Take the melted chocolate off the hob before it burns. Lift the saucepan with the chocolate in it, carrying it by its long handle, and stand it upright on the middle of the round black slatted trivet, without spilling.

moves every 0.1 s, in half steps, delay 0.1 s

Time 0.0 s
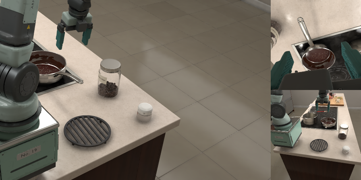C534 R467673565487599511419496441094e446566500

hold
R497502507498500499500
R493506517497500497493
R487518531492498493500
R481532546486496486493
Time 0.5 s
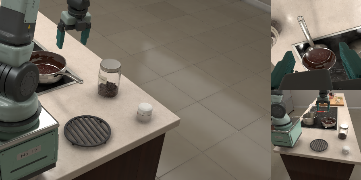C534 R466674568489599509419496441087e446567502

R477546557480496481500
R474558565477496478492
R474568565475496477500
R475574561475494477493
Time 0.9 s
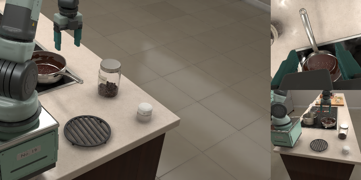C534 R460685581504600492421498439072e445574520

R477578557475494477500
R481578551475496477495
R486574540477496478500
R491564527480496481500
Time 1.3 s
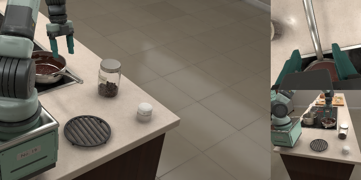C534 R456703593522594473423500437060e438592545

R494548515486496488500
R497534507492498493500
R498518504497500497500
hold
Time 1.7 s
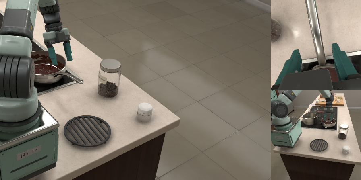C534 R454712596530588465424500435060e432606555

R500500500500500500500
hold
hold
R501506498
R502516496
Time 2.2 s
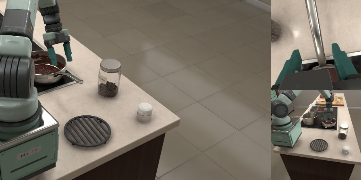C534 R455713596531588464424500435060e431607556

R504532491
R508548486
R509562484
R509572482500500500489
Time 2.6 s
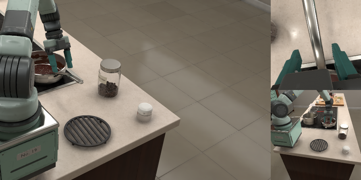C534 R456721594530588464424500435060e432610558

R509572482
R511566483500500500485
R510552487e509530515
R509542489
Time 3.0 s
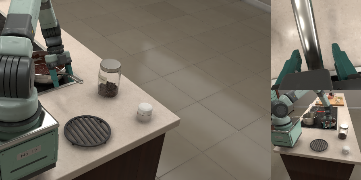C534 R458736590531588464424500435060e432618562

R507530492
R506522491
R504512495
R503508497
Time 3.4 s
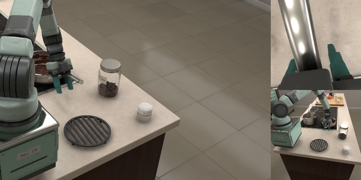C534 R459742588530588464424500435045e433623564

hold
R500502500500500500460
R500502500500500500460
R500502500500500500460
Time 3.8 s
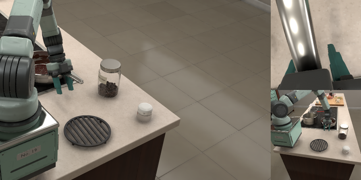C534 R460743588530588464424500435043e433623564

R501502498500500500464
hold
hold
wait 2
R497502503505500504500
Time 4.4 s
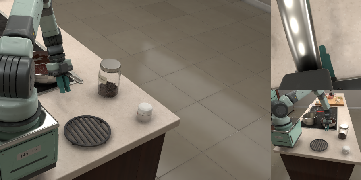C534 R460743588530589465424500435014e433623564

R493502506511500511500
R490498509512502513500
R491490507510502513500
R493482506509502510500
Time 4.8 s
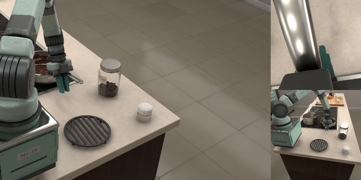C534 R458743589525592469424499436014e436621563

R497474503503502508500
R496466505
R497454507509500506500
R498454506509500506500
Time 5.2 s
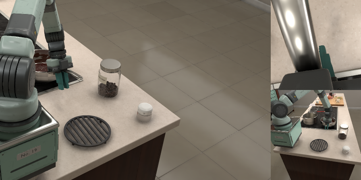C534 R458738589524591467423497436014e436618562

R498464504506500507500
R499476502
R498482504507500505500
hold
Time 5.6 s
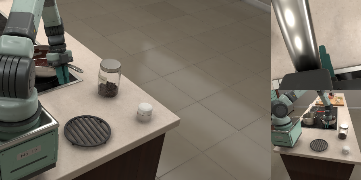C534 R458732588525590465423497436014e436614560

hold
R498496504511500511500
R498494504513500512500
R498494506513502510500
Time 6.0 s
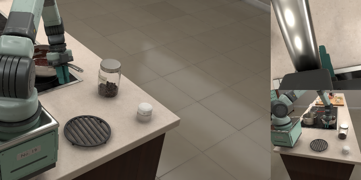C534 R458731588525591466423497436014e436613560

R496496505511502509500
R498496504511500509500
hold
hold
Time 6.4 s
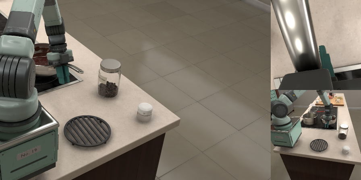C534 R458731589523592468423498436014e437612559

hold
R497494503510500508500
hold
hold
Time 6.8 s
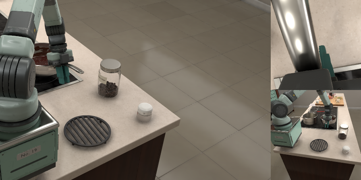C534 R458731588523592469423498436014e437612559

hold
hold
hold
R500494500511500511500
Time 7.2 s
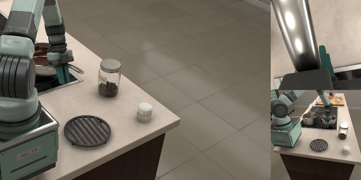C534 R458731588523592468423498436014e437611559

R504494495
R512494486511500509500
R516496476511500509500
R524494467e522484489
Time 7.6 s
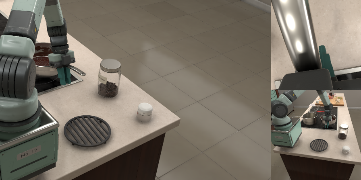C534 R460731585522593470423497436014e438610558

R530492458508498507500e524482488
R536492448e533478483
R541492441e538476481
R546492435510500508500e543474479
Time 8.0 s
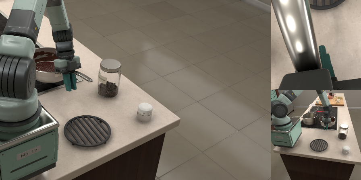C534 R468731575522593470424497435014e440606555

R547492433508498507500e545478480
R547492433e545480480
R547494433509498506500e545482480
R547494433e547484480
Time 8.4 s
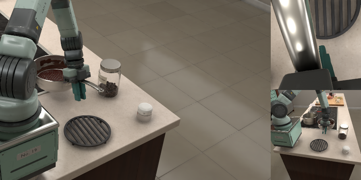C534 R479731559522593470425497434014e445601552

R548494431e551486480
R547494433506500507500e553490481
R544494434507498505500e553492481
R546496430e558492480
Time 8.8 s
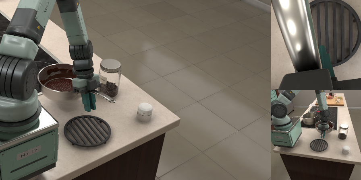C534 R490730544523593470426497433014e450600550

R545498432508498507500e561494477
R548498431e566498477
R548498431e566500477
R547500433507500505500e566500475
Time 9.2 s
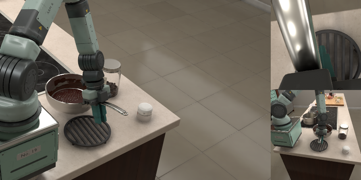C534 R502731528524593471427497431014e457600549

R544500434506498507500e569502474
R540502439e570500470
R542502435508498507500e576500466
R544502434508498507500e577502465
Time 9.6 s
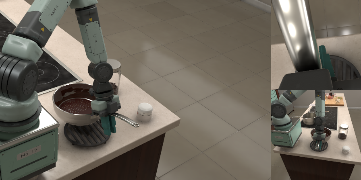C534 R510732516525592470428497431014e464604549

R547502433e578504463
R547502437e573504463
R540502454e560506470
R527502472e538506481
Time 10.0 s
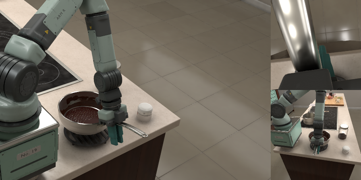C534 R518733505524592470428496431014e474606545

R504502484e527498481
R495500496508496507500e525488476
Re527482470
Re528480468
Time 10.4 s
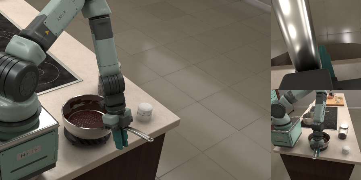C534 R521734502526592471429497430014e475609547

Re531478467
Re531478465
Re531478465
R490500498e531480467
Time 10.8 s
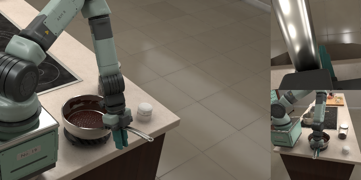C534 R521734502526592471429497430014e475609547

R488502497e528484473
R487504499e526484474
Re530482469
Re531478467
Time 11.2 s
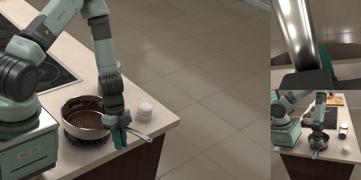C534 R520734502526592471429498430014e474610548

R492498499e531476465
Re531476465
hold
hold
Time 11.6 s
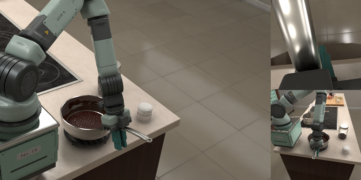C534 R520734502526592471429497429014e474610548

R494504500
R494510500
R494512500
R491512501
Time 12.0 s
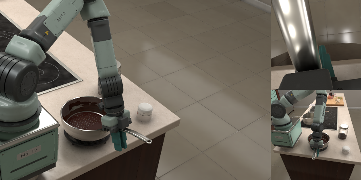C534 R520736502526592471429497430014e474612549

R491512501
R494512500
R494508500
R494506500
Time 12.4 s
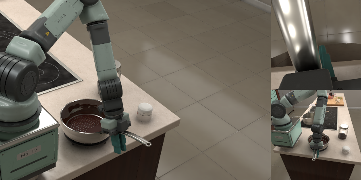C534 R520739502526592471429497430014e474617552

R496510498496500498500
R499508497493500495500
R501506498496500494500
R503500499492500493500
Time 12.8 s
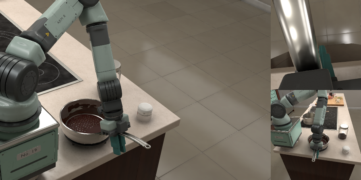C534 R520740501526592470429497430014e473619553

R503500499492500493500
R503504497493500495500
R501504498495500496500
hold
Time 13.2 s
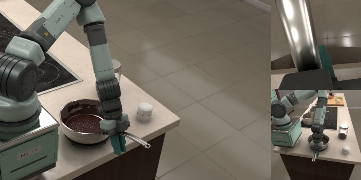C534 R520739501529590467429497430014e471620555

hold
R501504498
R501508498498500499533
hold
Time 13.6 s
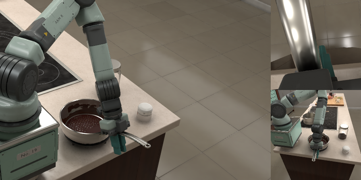C534 R520739501529590467429497430014e470621556

hold
hold
R500502500499500497500
hold
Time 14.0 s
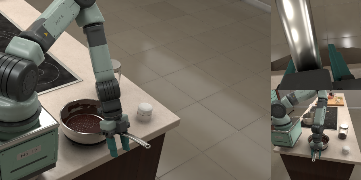C534 R520740501529590467429497430047e470622556

R500502500498500499507
R501494498
R501482498500500500507
R501460498
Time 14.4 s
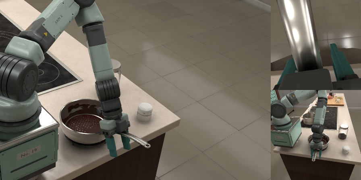C534 R520739501530589466429497430060e470621556

R503442497498500499511
R505426493
R508412490500500500509
R517406485e531366344
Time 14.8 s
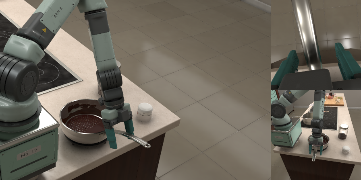C534 R521725500530589466429497430078e471605546

R518416483500500500503e512402365
R513438484
R508464490
R506484496
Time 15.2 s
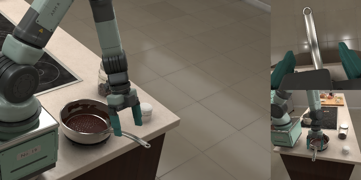C534 R524708497530589466429497430084e475582517

R503494499
hold
hold
hold
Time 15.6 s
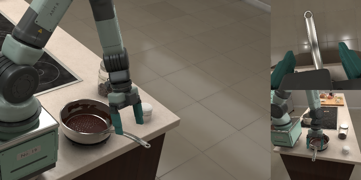C534 R525707496530589466429497430084e474580514

hold
R502500501
R506498502
hold
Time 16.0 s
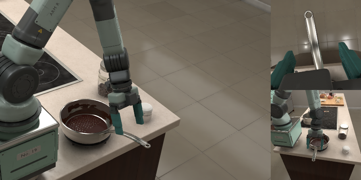C534 R525707496530589466429497430084e474580514

R502498501
hold
hold
hold
